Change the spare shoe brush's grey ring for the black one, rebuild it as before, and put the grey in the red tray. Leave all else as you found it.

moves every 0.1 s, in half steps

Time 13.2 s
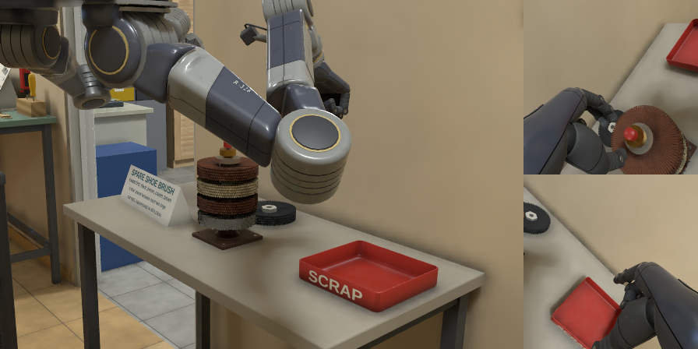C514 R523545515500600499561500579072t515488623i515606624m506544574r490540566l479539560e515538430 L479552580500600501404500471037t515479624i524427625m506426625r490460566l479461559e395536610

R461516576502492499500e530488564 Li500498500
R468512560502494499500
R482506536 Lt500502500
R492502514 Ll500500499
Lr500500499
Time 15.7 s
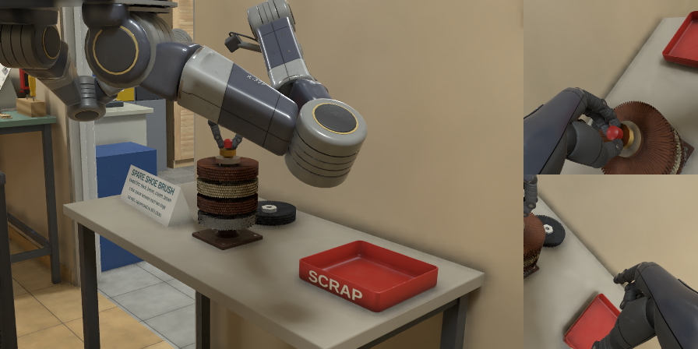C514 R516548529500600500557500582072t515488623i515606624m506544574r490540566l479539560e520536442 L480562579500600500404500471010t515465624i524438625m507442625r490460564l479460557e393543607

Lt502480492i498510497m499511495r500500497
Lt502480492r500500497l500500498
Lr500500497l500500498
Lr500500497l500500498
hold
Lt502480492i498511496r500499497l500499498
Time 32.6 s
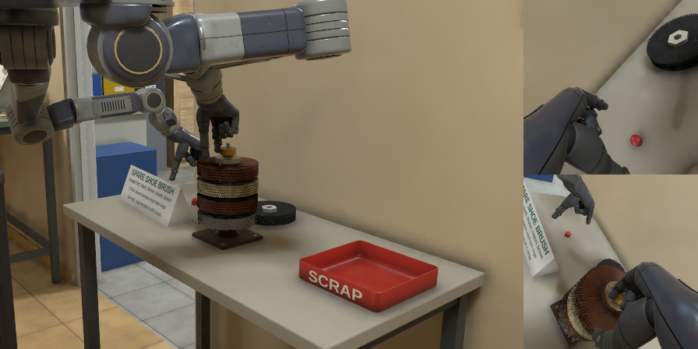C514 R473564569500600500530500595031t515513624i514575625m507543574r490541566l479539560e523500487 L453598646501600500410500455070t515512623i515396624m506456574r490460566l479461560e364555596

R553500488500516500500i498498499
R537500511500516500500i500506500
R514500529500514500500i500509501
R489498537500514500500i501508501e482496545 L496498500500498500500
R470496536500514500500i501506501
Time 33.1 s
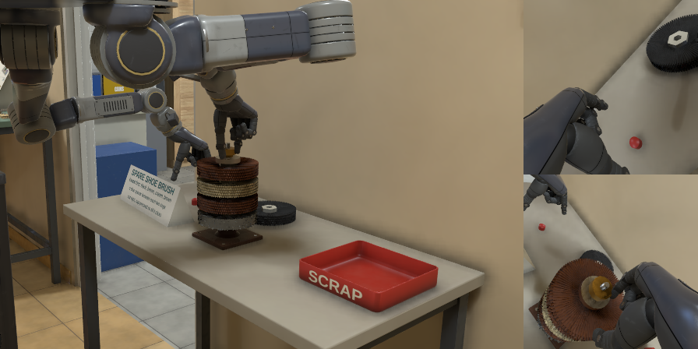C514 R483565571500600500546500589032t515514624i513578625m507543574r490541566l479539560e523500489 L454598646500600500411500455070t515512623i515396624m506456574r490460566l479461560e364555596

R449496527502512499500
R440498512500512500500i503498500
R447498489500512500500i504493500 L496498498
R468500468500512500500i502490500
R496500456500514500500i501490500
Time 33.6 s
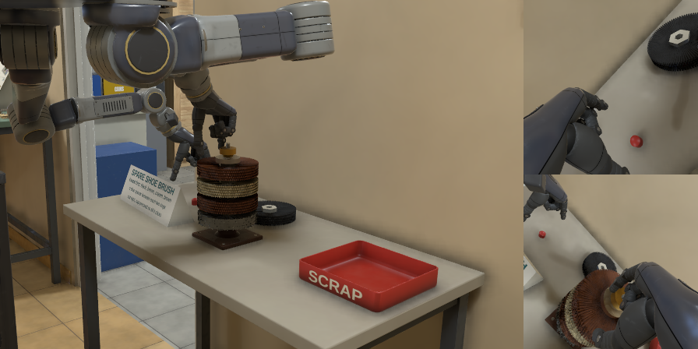C514 R471564573500600500556500583036t515513624i517585625m507543574r490541566l479539560e517501501 L454598646500600500411500455070t515512623i515396624m506456574r490460566l479461560e364555596

R522500455500514500500i500491500e514492476
R544500468500516500500i499494500
R549500488500516500500i498501500
R537500511497516499500i498506501
R521502532497516499500i497509501
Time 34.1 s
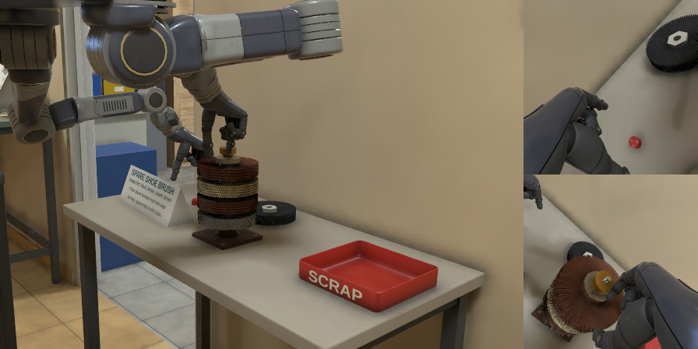C514 R479564568500600500567500574028t515514624i517570624m507543574r490541566l479539560e519500496 L454598645500600500411500455070t515512623i515396624m506456574r490460566l479461560e364555596

R492500546500514500500i497512501
R468500548502514499500i498513501e464504558
R448500537501512502500i501507500e461502557
R443498514500512500500i502498500e466500545
R455498487500512500500i503493500
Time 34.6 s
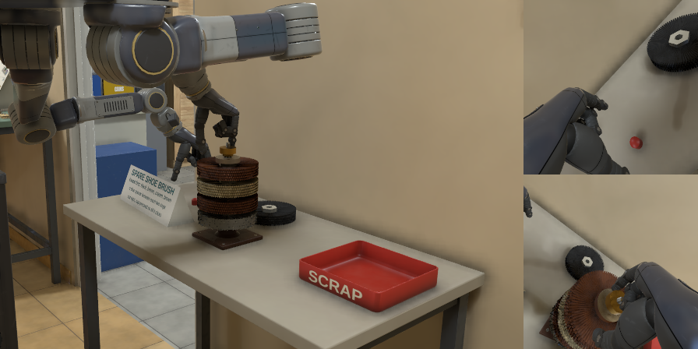C514 R474564577500600500576500565038t515514624i513590625m507543574r490541566l479539560e511501509 L454598646500600500411500455070t515512623i515396624m506456574r490460566l479461560e364555596

R476498463500512500500i502490500
R503498452500514500500i501489500
R527500450500516500500i499490500
R545502465500518500500i497497500
R545502490498516501500i497504500
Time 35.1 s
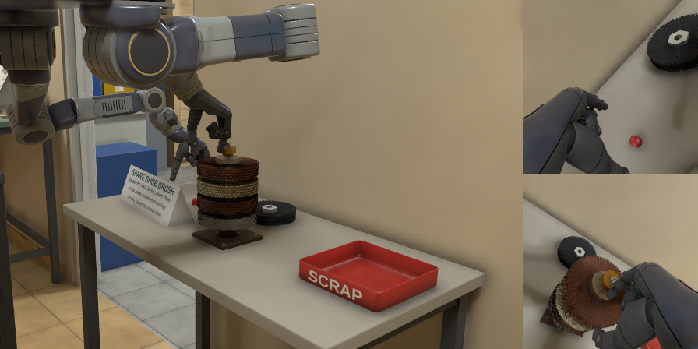C514 R473564569500600501584500554029t515513624i517572625m507543574r490541566l479539560e512502507 L454598646500600500411500455070t515512623i515396624m506456574r490460566l479461560e364555596

R533502518497516499500i497507501e498494504
R516500539499516498500i497509501
R492498551500514500500i498510501
R468498553501512502500i500506500
R454500533500512500500
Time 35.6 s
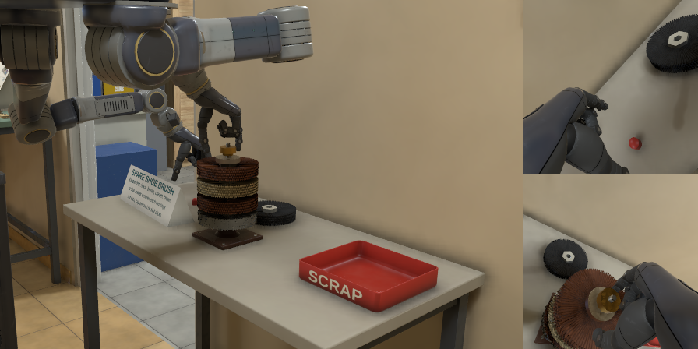C514 R477564576500600499591500542037t515514624i512587625m507543574r490541566l479539560e507502513 L455598646500600500411500455070t515512623i515396624m506456574r490460566l479461560e364555596

R451498507502512499500i502494500
R463498480502512499500i502490500
R481498458500514500500i501487500e496502505
R503500445498516501500i499487500e512494489
R525502444498518501500i497489499e520484479
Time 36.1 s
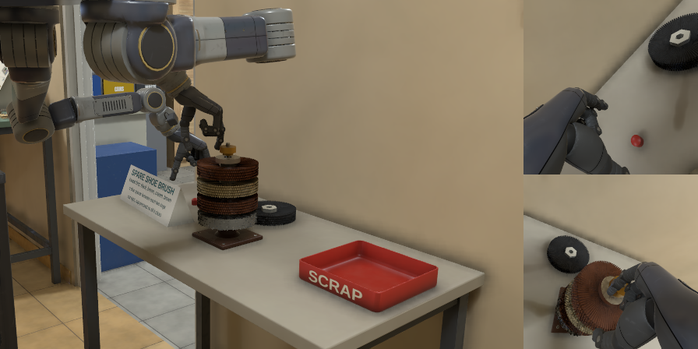C514 R468564575500600500595500531031t515513624i518575625m507543574r490541566l479539560e503502517 L454598647500600500411500455070t515512623i515396624m506456574r490460566l479461560e364555596

R539500468498516501500i498500500e517478481
R540498498500516500500i497504500e507480492
R527500526500516500500i497505500
R519500545499514498500i498508501
R521502541500508500500i500508501
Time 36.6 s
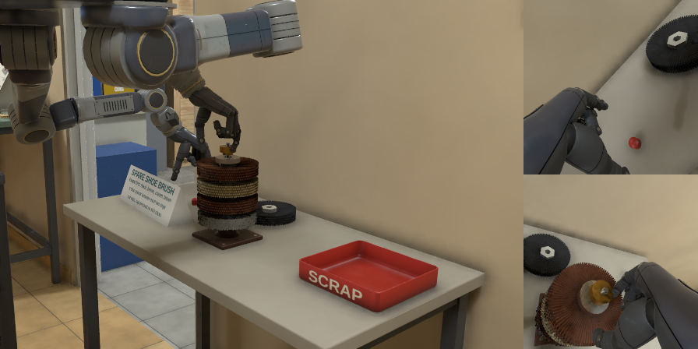C514 R477564573501600499599500517032t515514624i513577625m507543574r490541566l479539560e503500516 L455598645500600500411500455070t515512623i515396624m506456574r490460566l479461560e364555596

R525504523
R519502505
Ri501499500
hold
Ri501499500
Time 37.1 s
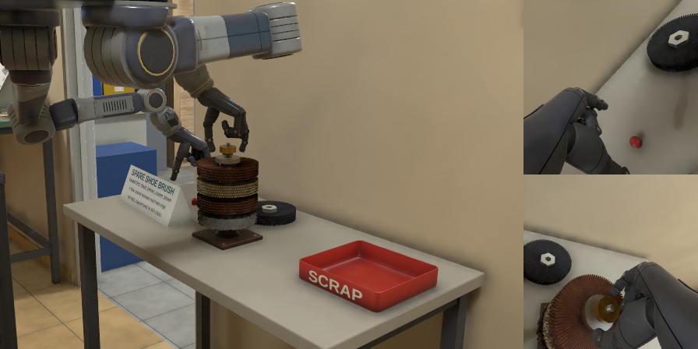C514 R481564578500600499599500515034t515513624i514581625m507543574r490541566l479539560e504501516 L454598646500600500411500455070t515512623i515396624m506456574r490460566l479461560e364555596

hold
hold
hold
hold
R498498497
hold
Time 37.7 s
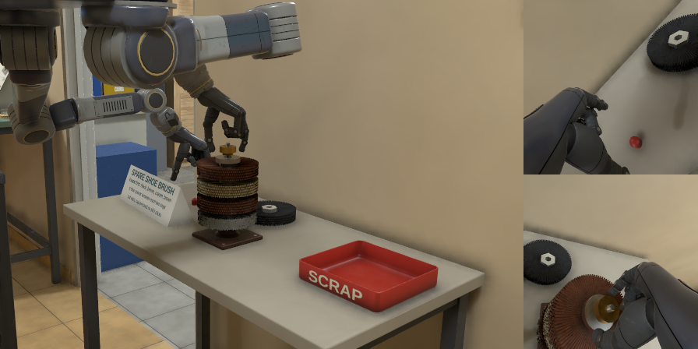C514 R480564578500600500599500515034t515513624i515581625m507543574r490541566l479539560e504501516 L454598646500600500411500455070t515512623i515396624m506456574r490460566l479461560e364555596

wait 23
Rt500502500i500498500
Rt500505500i500495500
Ri500495500
Rt500504500i500495500
Rt500504500i500495500
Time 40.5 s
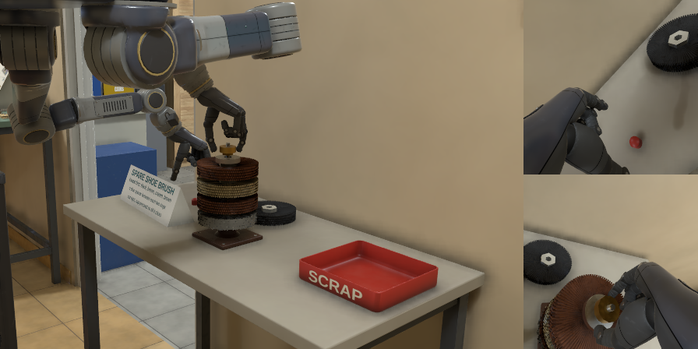C514 R480564578500600499599500515026t515518624i515575625m507543574r490541566l479539560e504501516 L454598646500600500411500455070t515512623i515396624m506456574r490460566l479461560e364555596

Ri500495500
Rt500503500i500495500
Rt500503500i500500499
Rt500504500i500500499
R498500497500494500500i500501500
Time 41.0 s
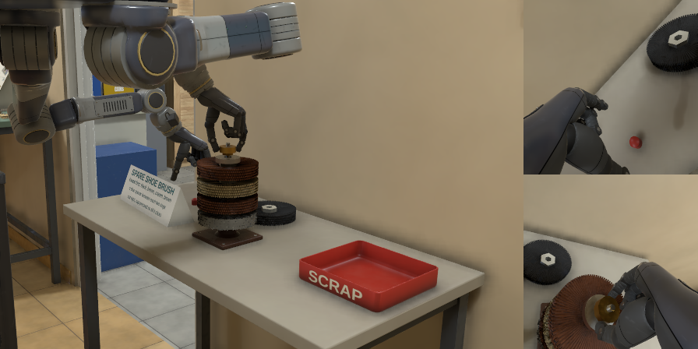C514 R481564578500600499599500515021t515523624i515573625m507543574r490541566l479539560e504501516 L454598646500600500411500455070t515512623i515396624m506456574r490460566l479461560e364555596

R498500497500472500500t500504500e516490484
R501498497500448500500i500501500
R501498497500436500500t499503500
R500498496503434501500t499499500i500498500e542488448
R501498497503434501500t500504499i501493499m500500499r500500499l500500499
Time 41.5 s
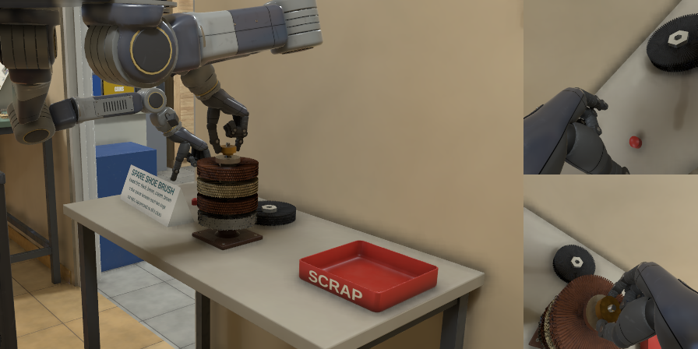C514 R480564578500600500578500563019t515525624i515574625m507543574r490541566l479539560e512498507 L454598646500600500411500455070t515512623i515396624m506456574r490460566l479461560e364555596

R501498497500434500500t501510498i501487498m500500497r500500497l500500497
R499498498500434500500t502514496i502486497l501500497e534496446
R501496497500438500500m500500497r500500497
R500488496500462500500t502515496m500500497r500500497l501501497
R499480498m500500497
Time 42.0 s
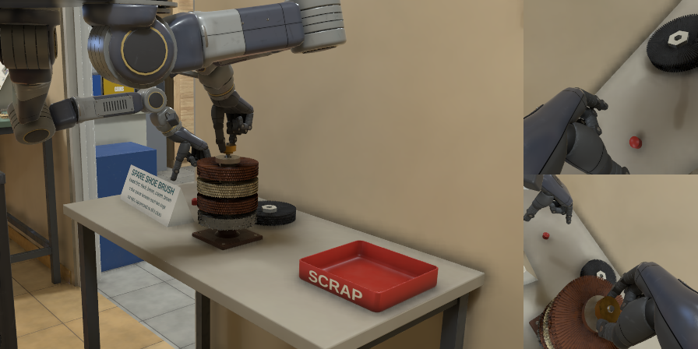C514 R481564578501600499540500591016t515526624i516571625m507543570r490540563l479539556e520497494 L454598646500600500411500455070t515512623i515396624m506456574r490460566l479461560e364555596

R497472499t501514497m500500497r500500497l500500498
R499464498501500502500m500500497r500500497l500500498
R499458498
R499460498i501487497m500500497r500501497l500501498e497474495
R501474497e498482497
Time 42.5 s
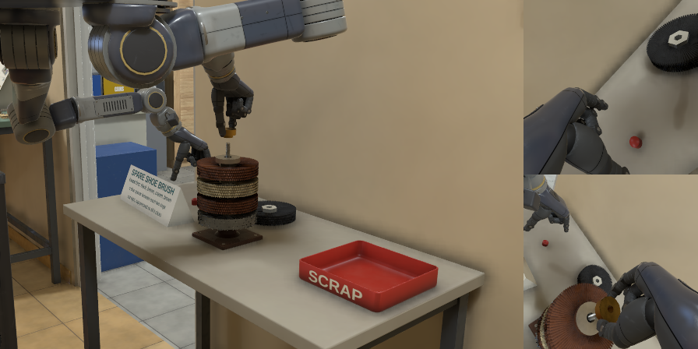C514 R480554578500600500540500592016t515526624i515571625m507543565r490541558l479540553e520492493 L454598646500600500411500455070t515512623i515396624m506456574r490460566l479461560e364555596

R500490496
Rm500501498r499501499l500501499
hold
hold
Rm500501500r500501499l500501499
hold
R500498496
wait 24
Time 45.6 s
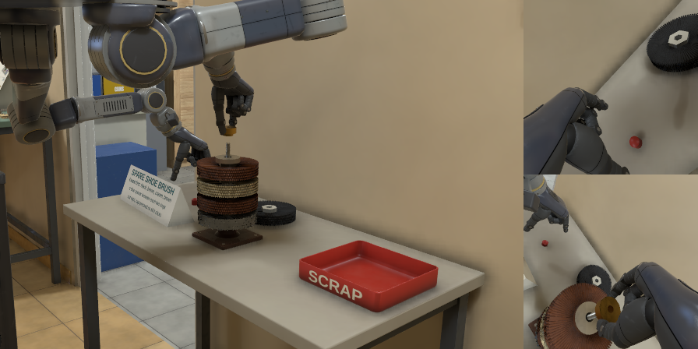C514 R480554578500600500540500592017t515526624i515571625m507545563r490543556l478542551e520492492 L454598646500600500411500455070t515512623i515396624m506456574r490460566l479461560e364555596

Rt503514496
hold
hold
hold
hold
hold
